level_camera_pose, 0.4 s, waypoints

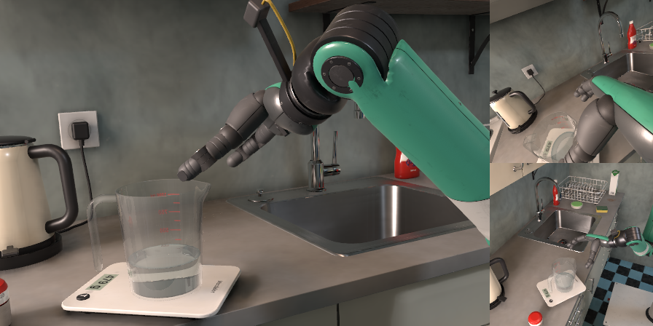R -52 104 670, -77 61 20, 26 0 97, 119, tips 22 -25 145, 30 141 147, 6 142 148. Camera 1213, -1 16 99, 100 5 0
R487526418423561520526500597119t500500500i500500500m500500500

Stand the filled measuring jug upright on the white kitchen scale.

R495517416424561520526500597119t500499499i500501499
